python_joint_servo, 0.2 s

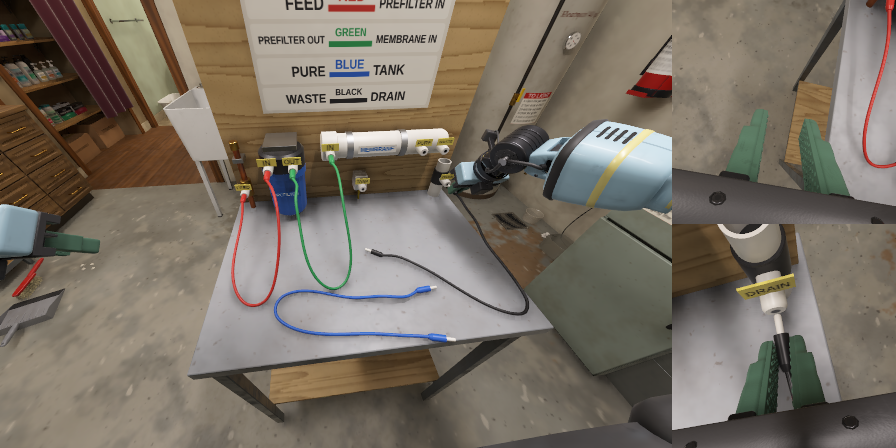R joints 130 54 -107 78 -100 50 32, 702 -410 80, 57 0 -82, -2 -100 -1, 12. L joints 109 76 -54 134 -105 90 55, 467 336 201, 58 1 -82, 0 -100 -1, 28. Torso joints 356. Base. Head -7 43. Camera 214 -10 442, 73 -9 -68, -12 -99 0
right.servo_j([2.262, 0.935, -1.870, 1.367, -1.748, 0.880, 0.564])
right.gripper.move(0.012)
left.servo_j([1.897, 1.326, -0.945, 2.347, -1.831, 1.575, 0.958])
left.gripper.move(0.028)
torso.move(0.356)
base.move(0.000, 0.000, 0.000)
head.move(-0.119, 0.752)

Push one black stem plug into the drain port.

right.servo_j([2.256, 0.920, -1.865, 1.342, -1.740, 0.878, 0.551])
right.gripper.move(0.000)
head.move(-0.117, 0.752)
